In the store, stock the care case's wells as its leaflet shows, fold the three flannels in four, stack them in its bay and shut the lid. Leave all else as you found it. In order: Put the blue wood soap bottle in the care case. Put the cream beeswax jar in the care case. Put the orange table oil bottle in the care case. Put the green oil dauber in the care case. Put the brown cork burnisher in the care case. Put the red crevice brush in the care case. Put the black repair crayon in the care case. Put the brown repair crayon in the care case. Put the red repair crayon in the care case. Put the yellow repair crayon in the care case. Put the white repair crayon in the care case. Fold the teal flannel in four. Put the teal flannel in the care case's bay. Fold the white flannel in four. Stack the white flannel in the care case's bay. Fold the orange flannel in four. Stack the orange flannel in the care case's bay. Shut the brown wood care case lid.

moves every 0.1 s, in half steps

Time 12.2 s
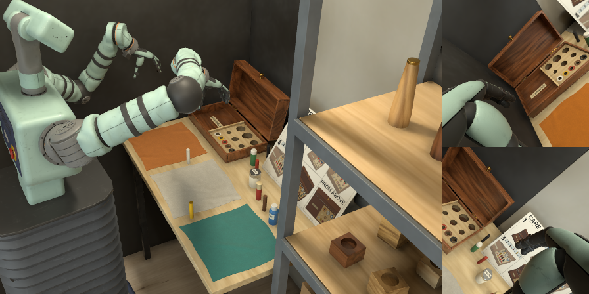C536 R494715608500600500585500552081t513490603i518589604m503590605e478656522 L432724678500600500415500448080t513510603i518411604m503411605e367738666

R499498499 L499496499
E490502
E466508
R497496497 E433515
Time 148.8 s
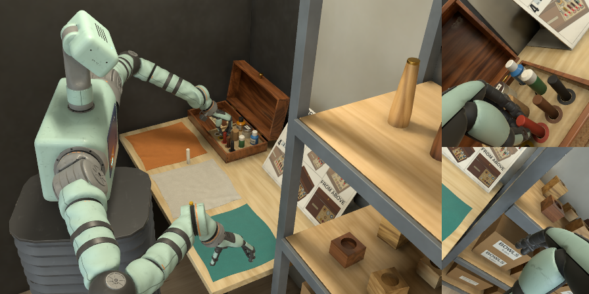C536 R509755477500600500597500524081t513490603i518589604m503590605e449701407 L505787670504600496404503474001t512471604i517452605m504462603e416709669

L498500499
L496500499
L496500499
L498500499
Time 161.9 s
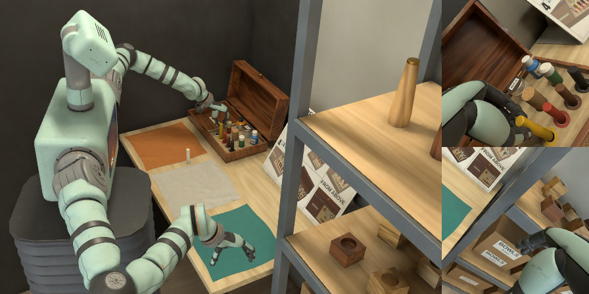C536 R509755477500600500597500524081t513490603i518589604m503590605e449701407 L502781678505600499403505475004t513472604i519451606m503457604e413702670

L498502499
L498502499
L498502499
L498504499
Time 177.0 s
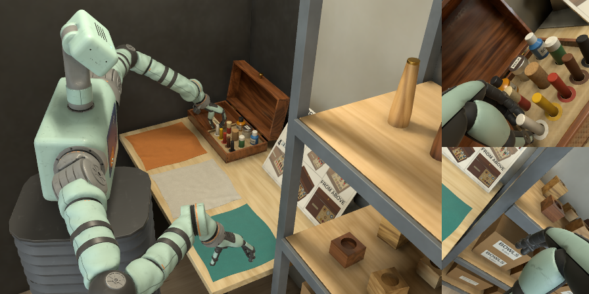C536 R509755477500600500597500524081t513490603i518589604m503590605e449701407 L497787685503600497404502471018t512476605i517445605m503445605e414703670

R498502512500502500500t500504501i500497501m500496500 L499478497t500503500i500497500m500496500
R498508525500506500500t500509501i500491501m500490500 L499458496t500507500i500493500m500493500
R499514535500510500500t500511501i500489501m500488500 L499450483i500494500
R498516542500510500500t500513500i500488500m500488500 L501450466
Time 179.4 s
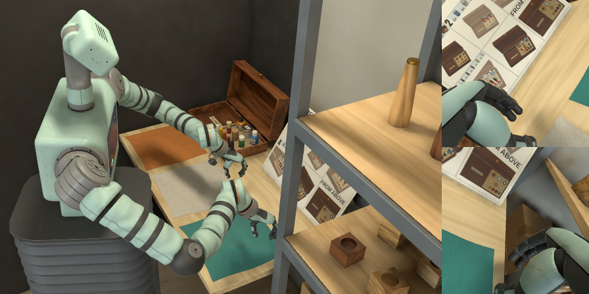C536 R537783526500600500600500494032t512517604i518562605m504562605e481733459 L515784598500600501403500474031t512483605i518439605m503438605e438739647

R543520523 L524508424
R540524520 L523510426
R531534515 L520518429
R521540512 L516528436
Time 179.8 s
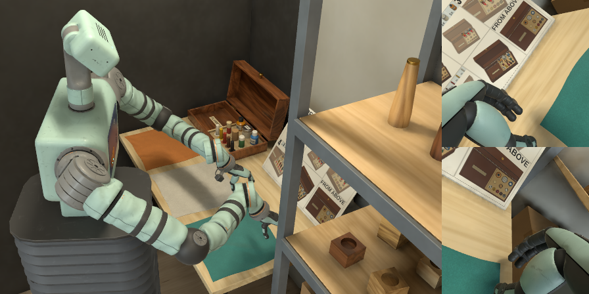C536 R545790531500600500600500494032t512517604i518562605m504562605e483733468 L520788582500600501403500474031t512483605i518439605m503438605e447746634

R511542506 L510540457
R502540501 L504548482e506504483
R498530499 L499544496
R496520499 L498532499
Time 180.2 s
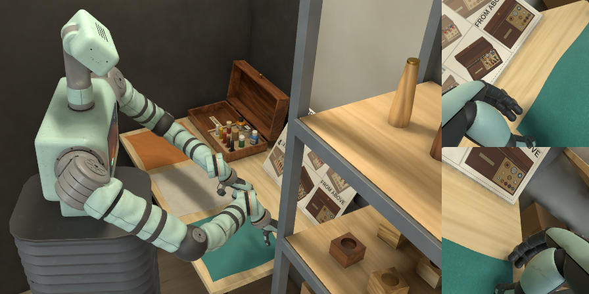C536 R546798531500600500600500494032t512517604i518562605m504562605e482734472 L521798578500600501403500474031t512483605i518439605m503438605e449748628

R496510499 L498516499
hold
hold
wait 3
R498498499 L498498499
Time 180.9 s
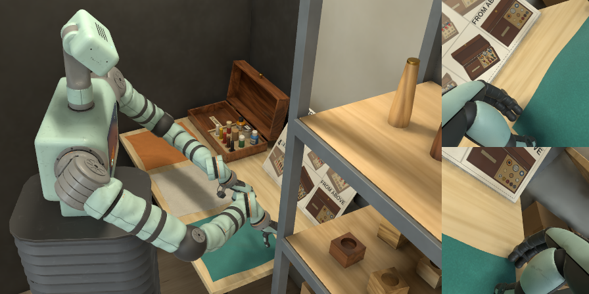C536 R546799531500600500600500494032t512517604i518562605m504562605e481735473 L521800578500600500403500474031t512483605i518439605m503438605e448748627

R498500499 L498500499
R498502499 L498502499
hold
R499500497 L498500499
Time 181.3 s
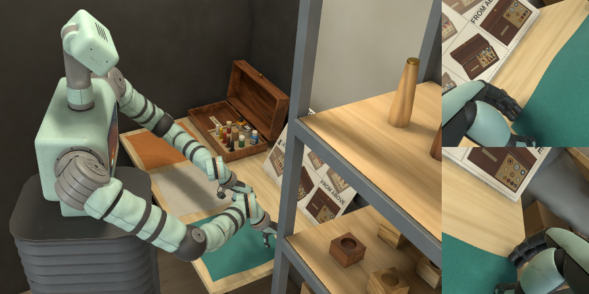C536 R546800531500600500600500494032t512517604i518562605m504562605e481735473 L521801578500600501403500474031t512483605i518439605m503438605e448749627

R498500499 L498502499
R498500499 L496502499
R498502499 L496502499
R498502499 L498502499
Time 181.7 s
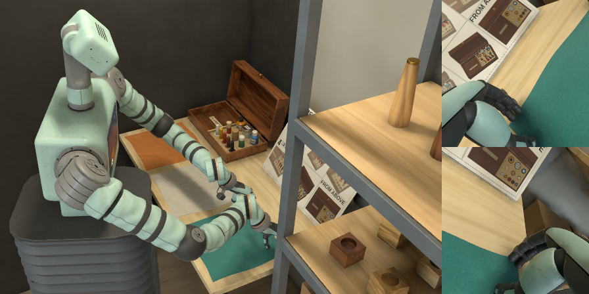C536 R546801531500600500600500494032t512517604i518562605m504562605e481736473 L521802578500600501403500474031t512483605i518439605m503438605e448749627

R498502499 L500502500
R498502499 L498502499
L498502499
hold
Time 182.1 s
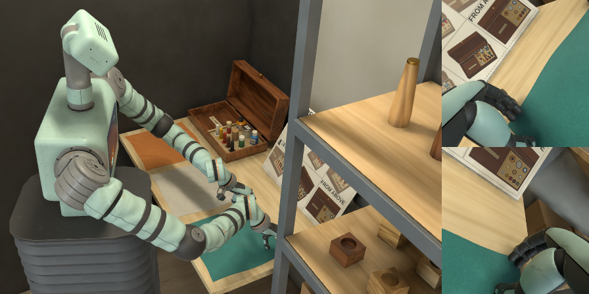C536 R546802531500600500600500494032t512517604i518562605m504562605e481736474 L521802578500600500403500474031t512483605i517439605m503438605e448749627

R499498497
hold
R498498499 Lt501500500
hold
R498498499
R498500499 L498502499
Li501500501
R498500499
L498504499
R498502499 Lt501500499i500499500
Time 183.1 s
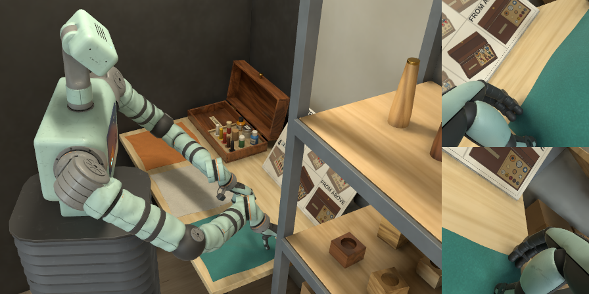C536 R546802531500600500600500494032t512517604i518562605m504562605e481736474 L521802578500600500403501474031t512483605i518439606m503438605e448749627

hold
Rm500499501 L498502499m500499500
Ri500499500 Lt501500500
hold
Lt500500501
R498502499
Rt500503500i500498500m500497500 Lt499499500i500503500m500502500
Rt500505500i500495500m500495500 Lt499496500i500505500m500505500
R498500499 L498504499t500495500
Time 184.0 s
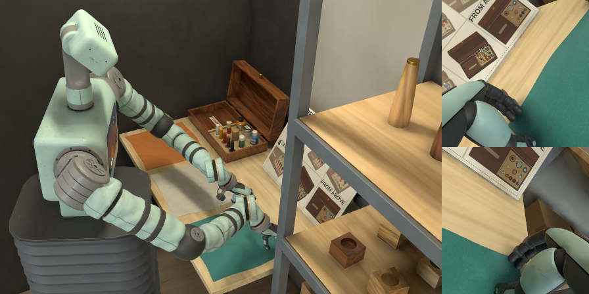C536 R546802531501600500600499494029t512518604i518560605m504559605e481736474 L521802578500600500403500474029t513482604i518440605m503440605e448749627

Rt500505500i500495500m500495500 Li500506500m500505500
Rt500504500i500495500m500495500 Lt500496500i500506500m500505500
Rt500504500m500495500 Lt500496500i500506500m500505500
R499502497t500504500i500495500m500495500 L497502501t500496500i500506500m500505500
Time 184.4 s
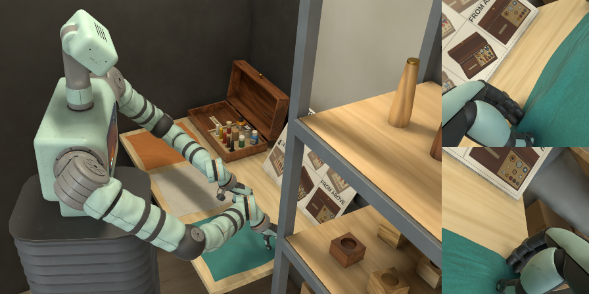C536 R546802531500600500600500494019t513523605i518554605m504553605e481736474 L521802578501600500403501474019t513478604i518445606m504446605e448749627

Rt500505500i500495500m500495500 Lt500496500i500506500m500505500
Rt500505500i500495500m500495500 Lt500496500i500506500m500505500
R498502499t500505500i500495500m500495500 L497504501t500496500i500507500m500505500
Rt500506500i500495500m500495500 Lt500495500i500507499m500505500
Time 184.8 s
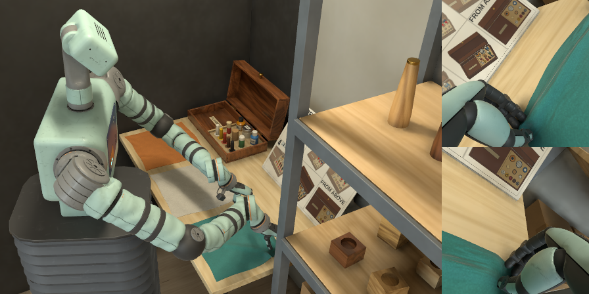C536 R546802531500600500600500494010t513526605i518549605m504548605e481736474 L521802578501600500403501474009t513474605i518451606m504452605e448749627

Rt500507500i500494500m500495500 Lt500495500i500508499m500505500
Rt500507499i500494500m500495500 L498502499t499495500i500501499m500505500
R499502497t500508499i500493499m500495500 L498502499t499494500i500499500m500505500
Rt500508499i500493498m500495500 Lt499494500i500499499m500505500
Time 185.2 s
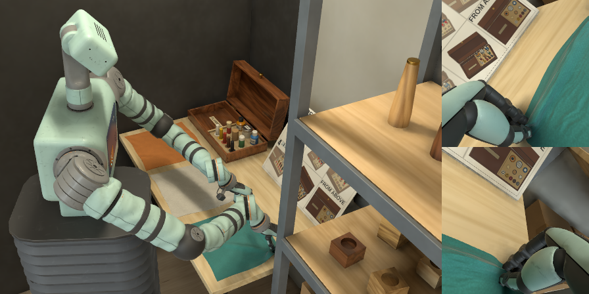C536 R546802531500600500600500494000t513530605i518544606m504542605e481736474 L521802578500600500403500474001t513470605i518456606m504457606e448749627

Rm500495500 L497504501t500497499i500501499m500502499
Rt500512496i499492497m500496498 Lt501487495i499512495m500504498
Rt502523490i498485493m501493496 Lt502477490i498519492m501507496
Rt503531484i497480489m501491494 L499504502t503470486i497522489m501509495
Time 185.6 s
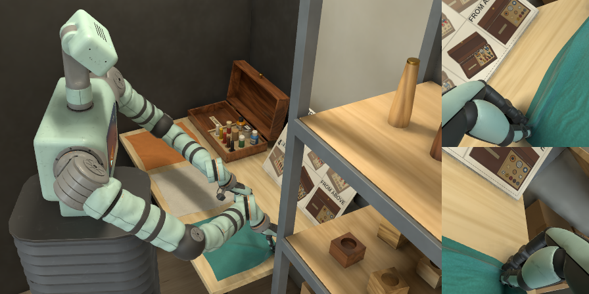C536 R546802531500600500600500494000t513533605i518542605m504538604e481736474 L521802578500600500403500474000t513469605i518458605m504461605e448749627

Rt503529485
Rm500495497
Ri497481490
hold
R500502500
